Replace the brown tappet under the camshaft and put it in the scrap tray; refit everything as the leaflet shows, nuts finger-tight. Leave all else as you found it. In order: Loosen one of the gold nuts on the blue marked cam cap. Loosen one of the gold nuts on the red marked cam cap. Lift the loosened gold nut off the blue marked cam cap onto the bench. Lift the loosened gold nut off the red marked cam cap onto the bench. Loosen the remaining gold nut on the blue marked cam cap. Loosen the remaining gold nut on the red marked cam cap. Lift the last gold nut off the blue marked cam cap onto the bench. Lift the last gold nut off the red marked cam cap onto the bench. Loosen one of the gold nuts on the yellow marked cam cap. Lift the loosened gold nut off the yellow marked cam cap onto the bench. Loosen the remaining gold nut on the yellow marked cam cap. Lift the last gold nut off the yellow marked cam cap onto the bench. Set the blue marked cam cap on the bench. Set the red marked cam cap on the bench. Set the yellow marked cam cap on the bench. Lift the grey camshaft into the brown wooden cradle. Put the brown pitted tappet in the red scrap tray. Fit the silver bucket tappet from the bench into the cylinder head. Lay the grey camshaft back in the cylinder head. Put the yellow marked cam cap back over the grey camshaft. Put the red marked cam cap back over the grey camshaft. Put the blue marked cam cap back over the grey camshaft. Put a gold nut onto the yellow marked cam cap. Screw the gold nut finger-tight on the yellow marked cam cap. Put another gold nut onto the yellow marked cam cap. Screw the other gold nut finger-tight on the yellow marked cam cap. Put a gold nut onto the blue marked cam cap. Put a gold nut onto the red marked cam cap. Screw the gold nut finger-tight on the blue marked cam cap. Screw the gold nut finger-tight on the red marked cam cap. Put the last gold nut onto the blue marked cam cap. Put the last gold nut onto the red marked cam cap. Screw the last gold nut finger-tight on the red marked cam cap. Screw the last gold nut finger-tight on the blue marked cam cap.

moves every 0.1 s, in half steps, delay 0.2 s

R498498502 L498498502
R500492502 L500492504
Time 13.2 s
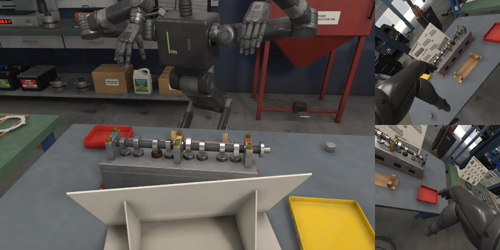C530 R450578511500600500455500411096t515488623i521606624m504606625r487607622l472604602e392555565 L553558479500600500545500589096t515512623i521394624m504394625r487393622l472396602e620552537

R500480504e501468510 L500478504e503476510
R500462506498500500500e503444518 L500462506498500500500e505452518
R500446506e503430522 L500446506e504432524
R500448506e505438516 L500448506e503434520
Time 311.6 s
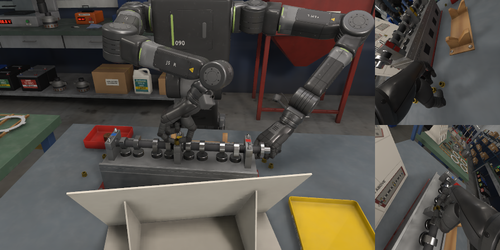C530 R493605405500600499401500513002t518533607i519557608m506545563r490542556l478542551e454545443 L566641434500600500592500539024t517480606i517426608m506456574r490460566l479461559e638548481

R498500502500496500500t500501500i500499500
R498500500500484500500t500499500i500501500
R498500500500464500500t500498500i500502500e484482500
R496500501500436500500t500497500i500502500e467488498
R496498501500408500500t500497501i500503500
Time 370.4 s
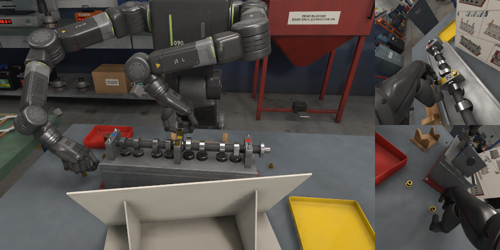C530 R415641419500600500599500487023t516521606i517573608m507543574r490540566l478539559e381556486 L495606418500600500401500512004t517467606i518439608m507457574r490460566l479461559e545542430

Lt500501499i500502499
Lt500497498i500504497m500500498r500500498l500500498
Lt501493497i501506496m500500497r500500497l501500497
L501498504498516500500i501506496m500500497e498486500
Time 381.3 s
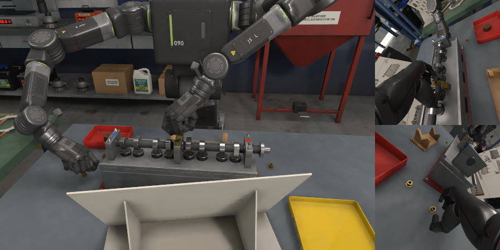C530 R415641420501600500599499487023t516521606i517573608m507543574r490540566l478539559e381557486 L495606417500600500594500534002t517466606i519442608m506455563r490457556l478459551e582514436

L499498504502542500500
L501500504502542500500e531594490
L501500504500542500500
L501500504500552500500
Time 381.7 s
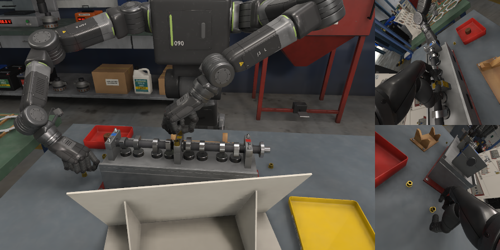C530 R415641420500600500599500487023t516521606i517573608m507543574r490540566l478539559e381557486 L495606417500600500600500507002t517466606i519443608m506455563r490457556l478459551e587523435

L501500504500574500500
L499500506500594500500
L499500506500608500500e425548480
L501500506500618500500
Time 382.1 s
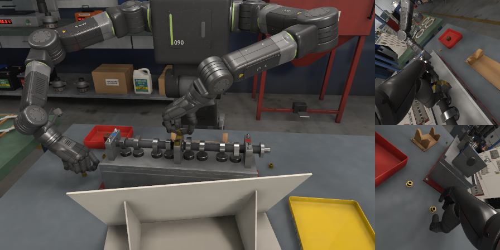C530 R415641420500600500599500487023t516521606i517573608m507543574r490540566l478539559e381556486 L495606417500600500594500466002t518466606i519443608m506455563r490457556l478459551e587537433

L501500506500622500500e382518482
L501498508500624500500
L503498508500624498500e379498499
L503500506500624498500e384494506
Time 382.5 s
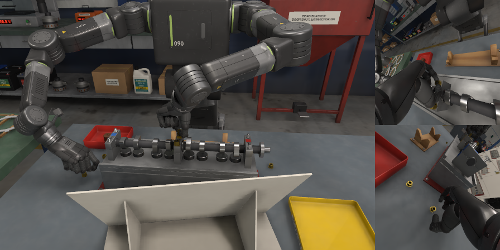C530 R415641420500600500599500487023t516521606i517573608m507543574r490540566l478539559e381557486 L494606417500600500551500414002t518466606i519443608m506455563r490457556l478459551e571545429

L503498506498622498500
L505498505498614498500e421488511
L505498503498578498500
hold
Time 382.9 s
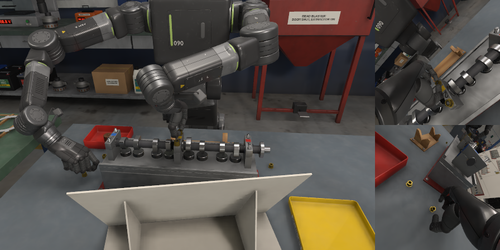C530 R415641420500600500599500487023t516521606i517573608m507543574r490540566l478539559e381557486 L494606418499600501461500408003t518467607i519443608m506455563r490457556l478459551e550544430

L502498502498508498500
hold
hold
L502498502498496500500t500496498i500504498
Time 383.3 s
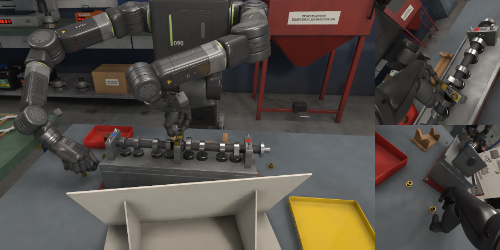C530 R415641420500600500599500487023t516521606i517573608m507543574r490540566l478539559e381557486 L495606419500600501440501420002t518467607i519443608m506455563r490457556l478459551e545543430

L502498502498490500500t500501500i500501500
L502498502500472500500i500499500
L500498500500450500500t500502500i500498500e520504497
L502500500500420500500t500502500i500497500
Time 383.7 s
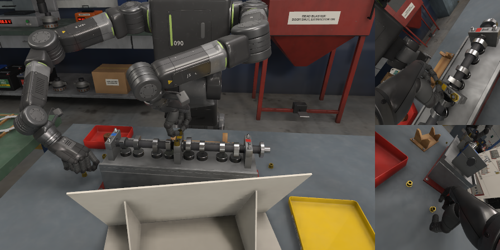C530 R415641420500600500599500487023t516521606i517573608m507543574r490540566l478539559e381557486 L495606419500600500444500417003t518467607i519443609m506455563r490457556l478459551e545543430

L502500498498394500500t500503500i500497499e571508490
L504500497500380500500t499504500i499494499m500501504r500502504l500500502
L504496497500376500500i499496499m500500506r500501503l500501503e609502497
L504496499500378502500t499501500i499497500m500500506r500502507l501502506
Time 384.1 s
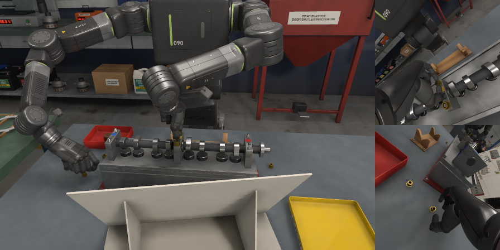C530 R415641420501600500599499487023t516521606i517573608m507543574r490540566l478539559e381557486 L494607418501600500498500400008t518470607i519439608m506455563r490457556l478459551e553545429

L504496499498378502500t500498500m500500506r500500504e614486511
L504498499498378502500m500501505r500500504l500500503
L504496499500382502500m500501504r500500502l500500502e594460521
L502496500500396502500m500500502r500500502l500500502e561440518
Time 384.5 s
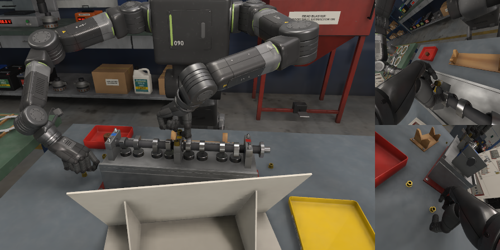C530 R415641420500600500599500487023t516521606i517573608m507543574r490540566l478539559e381557486 L494606417501600500573499432011t517471607i518436608m506456571r490459562l479461557e575544430

L502496500498416502500m500500502
L504498499498426502500m500500501r500501501e508416511
L504498501498434502500r500501501l500500501
L504496501498444502500
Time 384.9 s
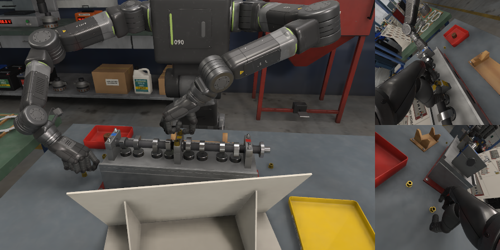C530 R415641420501600500599499487023t516521606i517573608m507543574r490540566l478539559e381556486 L495606417501600500600499492009t518470607i518435608m506456574r490459564l478461559e588534433

L503496506500452500500r500501501e475440508
L505498505502456500500e494484503
L505500503502454500500e518526498
L504498501500446500500e525564492
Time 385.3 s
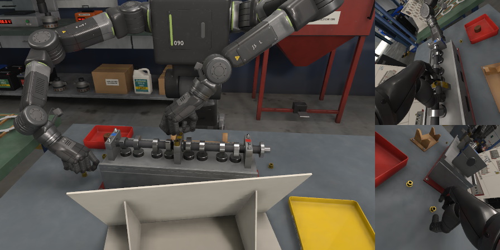C530 R415641420501600500599499487023t516521606i517573608m507543574r490540566l478539559e381557486 L495606417500600500596500529009t518470607i518435608m506456574r490460566l478461559e584517435

L504498499498424500500e514582488
L504496499498402500500
L502496500498386502500e447544479
L501498504498380500500
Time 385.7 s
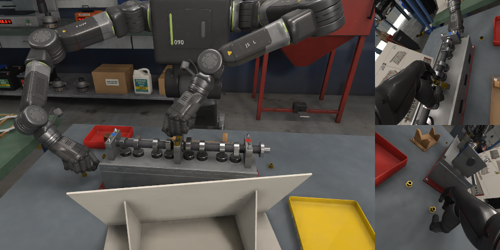C530 R415641420500600500599500487023t516521606i517573608m507543574r490540566l478539559e381556486 L496606417501600501575499566009t518470607i518435608m506456574r490460566l478461559e588527434

L501498506498378498500e394522478
L501496504498378498500
L503498504500378498500e392530491
L505504507502378498500e396530496
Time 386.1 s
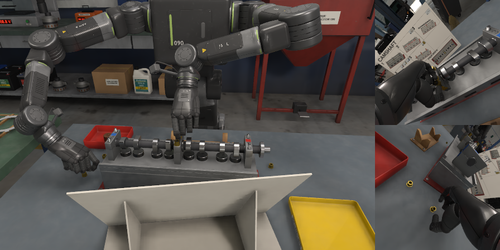C530 R415641420501600500599499487023t516521606i517573608m507543574r490540566l478539559e381557486 L496606418499600500503500600009t518470607i518435608m506456574r490460566l478461559e575535430

L503500508502378498500e398496504
L501496508502378498500e401462512
L499494506500388498500e415466514
L499496504500396498500e447516509
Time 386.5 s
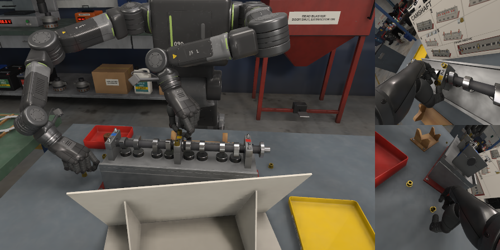C530 R415641420500600500599500487023t516521606i517573608m507543574r490540566l478539559e381557486 L496607418499600500428499570009t518470607i518435608m506456574r490460566l478461559e555539429

L500498502502422500500e476558503
L504498499502458500500
L504502501
hold
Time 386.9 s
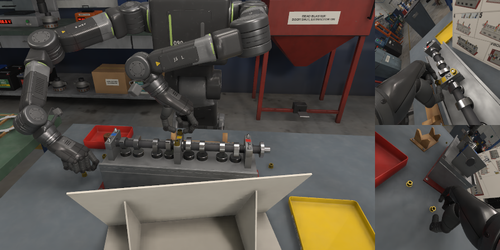C530 R415641420501600500599499487023t516521606i517573608m507543574r490540566l478539559e381556486 L495606418500600500401500514009t518470607i518435608m506456574r490460566l478461559e545539430

hold
hold
hold
Lt500495500i500505500
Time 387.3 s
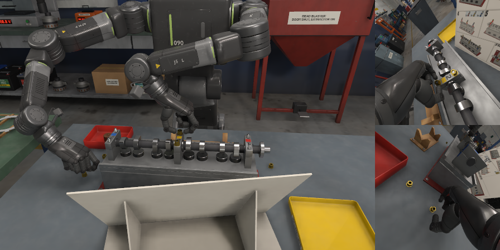C530 R415641420500600500599500487023t516521606i517573608m507543574r490540566l478539559e381556486 L495606418500600500401500512009t518470607i518435608m506456574r490460566l478461559e544542431

hold
hold
Li501505500
Lt500503500i501505500
Lt500500498i500503498
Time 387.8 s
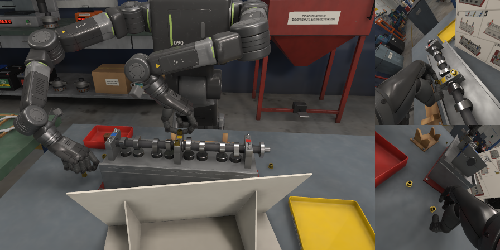C530 R415641420500600500599500487023t516521606i517573608m507543574r490540566l478539559e381556486 L495606418500600500401500512003t518466607i518440608m506456574r490460566l478461559e544542431

Lt501492495i502509494m500500497r500499498l501500498
Lt502485491i503514490r500500497
L503498504500512500500t502484491i503515490m500500497l501500497
L502498502498536500500t502483491i503517490m500500497r500500497e510476499
L504498501500566500500m500500497r500500497l500500498
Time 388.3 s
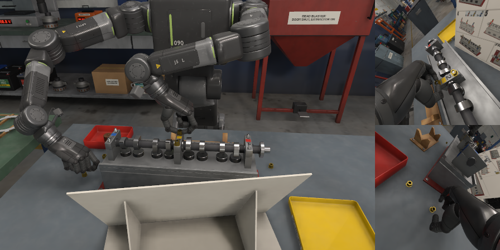C530 R415641420500600500599500487023t516521606i517573608m507543574r490540566l478539559e381556486 L495606418500600500401500512002t518466605i519442607m506456572r490460564l479460558e544542431

L504498499500590500500m500500497r500500497l500500498
L504500499500604500500i503518489m500500497r500500497l500500498
L504500499500610502500e558458494
L502500498500612502500m500500497r500499497l500499498
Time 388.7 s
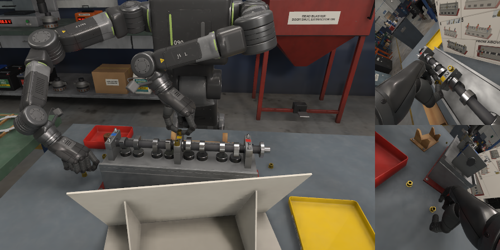C530 R415641420501600500599499487023t516521606i517573608m507543574r490540566l478539559e381556486 L496606418500600500413500549001t518465606i519442608m506456568r490460561l479460555e548537430

L502500498500610500500
L500500498500610500500m500500497l500499498e581470505
L500500498500610500500
L498500500500610500500t502483490m500499498r499499499l500499498
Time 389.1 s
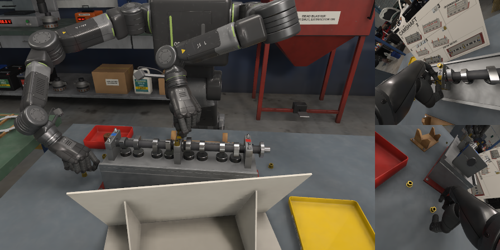C530 R415641420500600500599500487023t516521606i517573608m507543574r490540566l478539559e381557486 L496606418500600500471500596001t518465606i519442608m506456565r490459558l479460553e562530429

L498500500500610500500e589484518
L498500502500606502500
L498500502502602500500r500499499e545468518
L499500504502592500500e512452514
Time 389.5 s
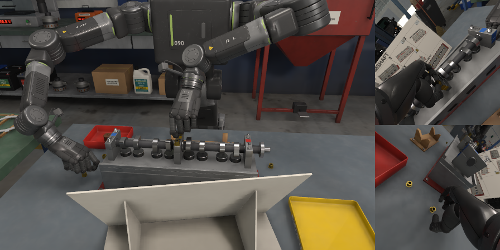C530 R415641420500600500599500487023t516521606i517573608m507543574r490540566l478539559e381557486 L496606417500600500545500589002t518466606i519442608m506455563r490459557l478459551e579525432

L499500504500568502500
L499500506500548502500
L499500504502538500500
L499500504502536500500e484488500
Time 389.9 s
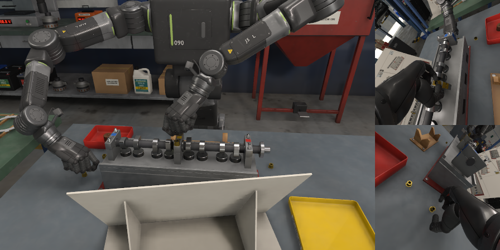C530 R415641419500600500599500487023t516521606i517573608m507543574r490540566l478539559e381556486 L495606417500600500588500547002t518465606i519442608m506455563r490458556l478458551e584517435

L499500504500534500500
L499500504500540500500e547586488
L499500504502552500500e546622486
L499500504504562499500e535636489
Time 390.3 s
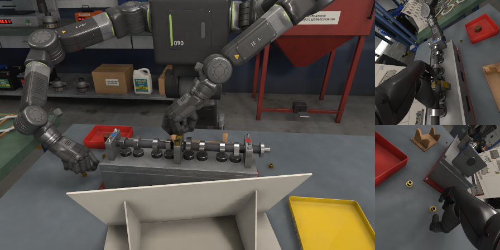C530 R415641420501600500599499487023t516521606i517573608m507543574r490540566l478539559e381557486 L495606417500600500597500523002t518466606i519442608m506455563r490458556l478458551e583515436

L499500504502572500500e505622491
L499500506502586500500
L499500506502602500500
L499500506502610500500e412538480
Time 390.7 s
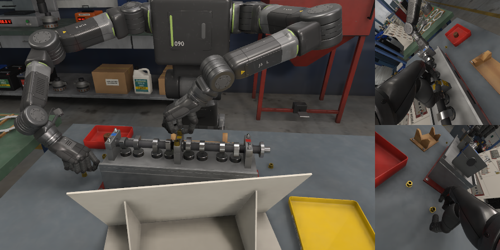C530 R415641420500600500599500487023t516521606i517573608m507543574r490540566l478539559e381557486 L495606417500600499598500482002t518466606i519443608m506455563r490458556l478458551e589538433

L499500508502610500500
L501500508502598500500
L501500506502586500500e412502492
L501500506502576498500
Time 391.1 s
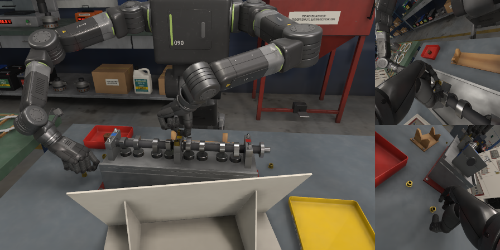C530 R415641420500600500599500487023t516521606i517573608m507543574r490540566l478539559e381557486 L494606417500600499570500428002t518466606i519443608m506455563r490458556l478458551e575547430

L503500506500572498500e425486498
L503500506500568498500
L503500506500566498500
L505500505500560498500e448494505
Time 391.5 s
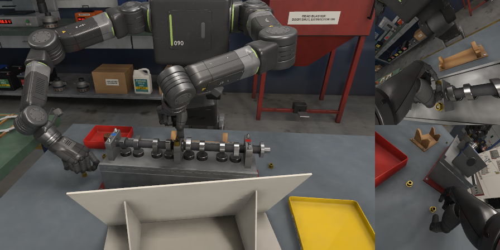C530 R415641420500600500599500487023t516521606i517573608m507543574r490540566l478539559e381557486 L494606418500600500519500402002t519466606i519443608m506455563r490458556l478458551e560546429

L505500505500552498500
L506500503500532498500
hold
hold
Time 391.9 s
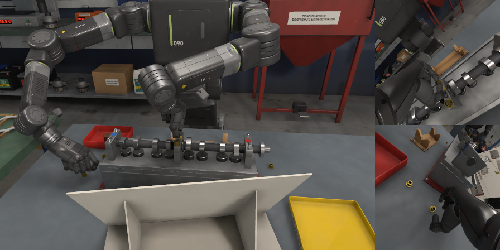C530 R415641420501600500599499487023t516521606i517573608m507543574r490540566l478539559e381557486 L494606418500600500473500404003t522467607i518442609m506455563r490458556l478458551e550545430

Lt498483490i503517488r500499500
Lt498491496i501509495
Lt500501500i500501500r500501500
Li499499500r500501500
Lt500502500i500498500
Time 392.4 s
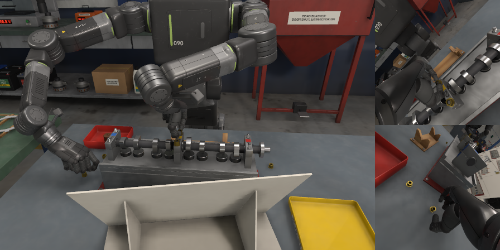C530 R415641420500600500599500487023t516521606i517573608m507543574r490540566l478539559e381557486 L494606418500600500468500405003t521467607i518442609m506455563r490457556l478458551e549545430

Lt500502500i500498500
L500494502t500504500i500497500
L500476502t498509501i499490499m500501505r500502502l500501501
L504458501t496511500i499486499m500502507r500501506l501502505
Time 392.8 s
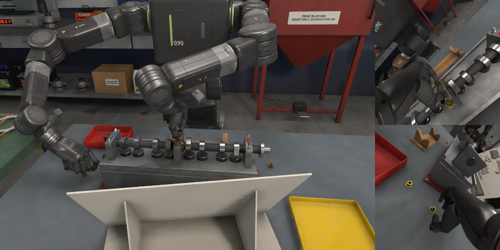C530 R415641420500600500599500487023t516521606i517573608m507543574r490540566l478539559e381557486 L495606418501600500468500405007t522469607i518440609m506455563r490458556l478458551e549545430

L518452502500492500500t496508500i499489499m500501509r500501505l500501504
L534460499500480500500t497503499m500500506r500500504l500500505e544476494
L566474493500460500500m500499504r500500502l500501504e586482494
L595488487500442500500t499500500m500500502r500500502l501501504e623492499
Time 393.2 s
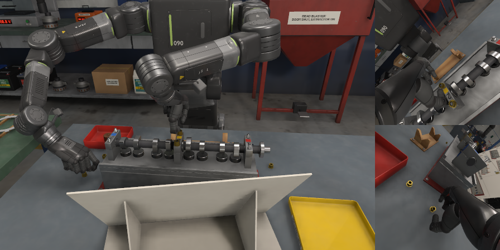C530 R415641420501600500599499487023t516521606i517573608m507543574r490540566l478539559e381557486 L496599418501600500471500404023t518480607i517427608m506457571r490460561l478460555e551542429

L619496484500428502500t499500500m500500502r500500502e651498510
L627498485500424502500r500500502e659500527
L629500484502422500500r500500502l500500501e660500545
L627500485502420500500r500500502e647500557
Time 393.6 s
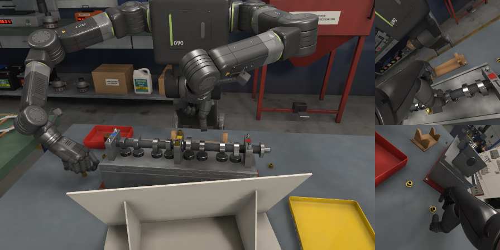C530 R415641420500600500599500487023t516521606i517573608m507543574r490540566l478539559e381556486 L515597415500600500511500401023t517480607i517426608m506457574r490460564l479461559e574539430

L627500485500420500500e639504568
L629500484500422500500e630498581
L631508484500422500500
L627508485500424500500
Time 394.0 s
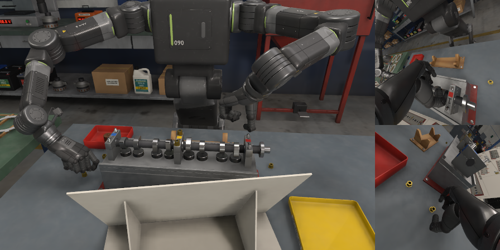C530 R415641420500600500599499487023t516521606i517573608m507543574r490540566l478539559e381556486 L540598412500600500561500421023t517480606i517426608m506457574r490460566l478461560e604539440

L611520487500432500500
L591530489500444500500
L566552493500458500500
L550576495500470500500e520518528
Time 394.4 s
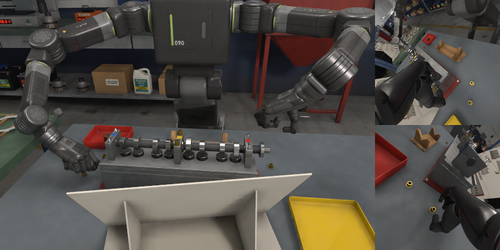C530 R415641420500600500599500487023t516521606i517573608m507543574r490540566l478539559e381557486 L564601409500600501592500460023t517480606i517426608m506457574r490460566l479461560e624541458

L536600497500478500500e508522513
L530614496498482500500
L526620498498484498500
L522614499498488500500
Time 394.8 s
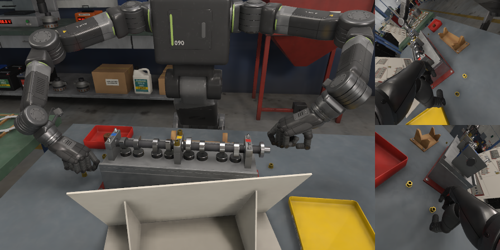C530 R415641420500600500599500487023t516521606i517573608m507543574r490540566l478539559e381557486 L573617408500600501598501480023t516480606i517426608m506457574r490460566l479461560e629544464

L514592502500492500500
L508566501500494500500
L502532502e493508493
L500512502
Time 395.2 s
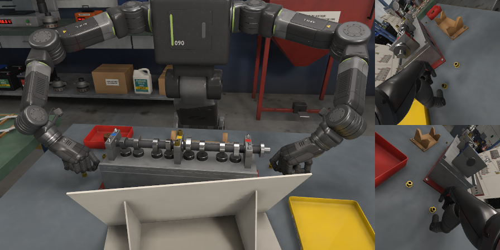C530 R415641420500600500599500487023t516521606i517573608m507543574r490540566l478539559e381557486 L577638408500600501599501487023t516480606i517426608m506457574r490460566l479461560e627553463

hold
hold
hold
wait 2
L498496500
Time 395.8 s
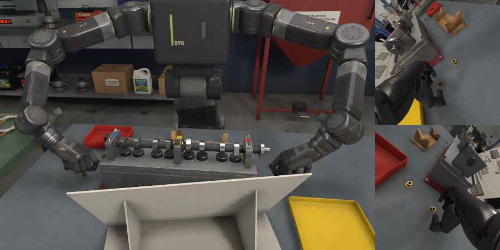C530 R415641420500600500599500487023t516521606i517573608m507543574r490540566l478539559e381557486 L577641408500600501599500488023t516480606i517426608m506457574r490460566l479461560e626554462

hold
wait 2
L500498502498480500500
L500498502498458500500
L503498504500430498500
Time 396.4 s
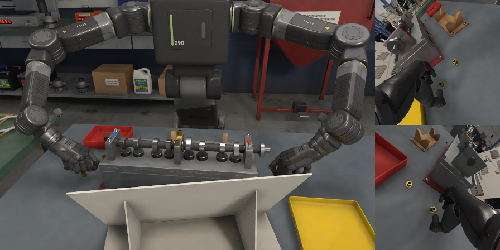C530 R415641420500600500599500487023t516521606i517573608m507543574r490540566l478539559e381557486 L577641407500600501599500489023t516480606i517426608m506457574r490460566l479461560e626554462

L503498504500416498500
L502498502498424500500e525470533
L500498502498442500500
L500498500498456500500
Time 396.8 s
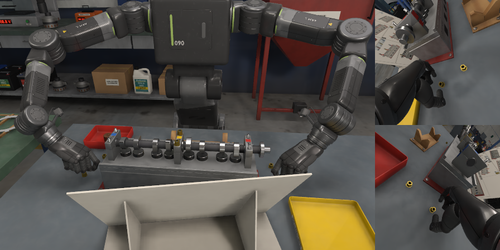C530 R415641420500600500599500487023t516521606i517573608m507543574r490540566l478539559e381557486 L577641407501600501593499536023t516480606i517426608m506457574r490460566l479461560e631552469

L500498502500460500500
L502498502500460500500
L501498504500460500500e503490504
L499498504500464500500
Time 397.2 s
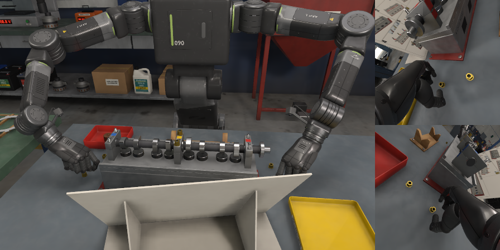C530 R415641420500600500599500487023t516521606i517573608m507543574r490540566l478539559e381557486 L578641407501600500577499563023t516480606i517426608m506457574r490460566l479461560e633547471

L500498502500470500500
L502498500498482500500
hold
hold
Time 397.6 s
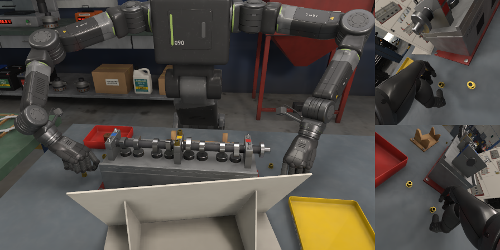C530 R415641420500600500599500487023t516521606i517573608m507543574r490540566l478539559e381557486 L578641408500600500561500579023t516480606i517426608m506457574r490460566l479461560e634546473

L500498500
L500498500500502500500
L498498500502514500500
L500498500502526500500e494490487
L500498500500534500500
